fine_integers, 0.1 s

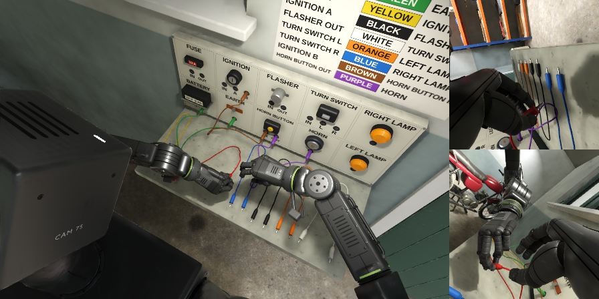R 423 -73 171, 9 50 -86, -8 87 49, 21, tips 13 22 105, 20 56 105, 5 57 105, -8 34 55, -18 32 50. L 421 -3 89, 72 -26 -64, 40 91 8, 7, tips 13 -29 104, 21 -48 106, 5 -48 105, -8 -35 47, -18 -35 43. Base. Camera 79 -193 868, 47 27 -84, 48 -88 -1
42326,-7350,17080,-777,29365,7768,2150,1256,2227,10487,1962,5604,10530,515,5669,10538,-850,3381,5521,-1806,3248,4972,42099,-314,8949,5111,22119,-1319,686,1261,-2871,10429,2057,-4814,10585,486,-4820,10527,-810,-3496,4750,-1822,-3478,4281,0,0,0

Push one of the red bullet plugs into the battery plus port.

42194,-5894,16770,-1107,29435,7677,2183,1249,2150,10421,1963,5592,10527,520,5728,10575,-854,3392,5510,-1770,3321,4972,41983,-849,9922,7463,19503,-1562,0,1443,-4191,9983,1906,-4126,10354,528,-4265,10273,-863,-3551,4697,-1782,-3438,4306,6,1,2
